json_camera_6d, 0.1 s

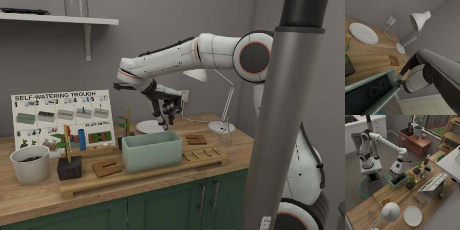R -19 35 952, 22 90 36, 54 -42 73, 6, tips 21 48 176, 22 88 178, 10 64 90, -14 60 80, -31 60 72. Base. Camera 579, 5 -93 -35
{"arm": {"position": [-0.019, 0.035, 0.952], "rotation": [-0.815, -0.034, 0.579, 0.536, -0.424, 0.730], "gripper": 0.006, "thumb": [0.021, 0.048, 0.176], "index": [0.022, 0.088, 0.178], "middle": [0.010, 0.064, 0.090], "ring": [-0.014, 0.060, 0.080], "little": [-0.031, 0.060, 0.072]}, "base": [0.000, 0.000, 0.000]}

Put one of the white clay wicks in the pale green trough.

{"arm": {"position": [-0.019, 0.045, 0.955], "rotation": [-0.815, -0.033, 0.579, 0.535, -0.426, 0.730], "gripper": 0.000, "thumb": [0.022, 0.056, 0.174], "index": [0.023, 0.081, 0.176], "middle": [0.010, 0.064, 0.090], "ring": [-0.014, 0.060, 0.080], "little": [-0.031, 0.060, 0.072]}, "base": [0.000, 0.000, 0.000]}
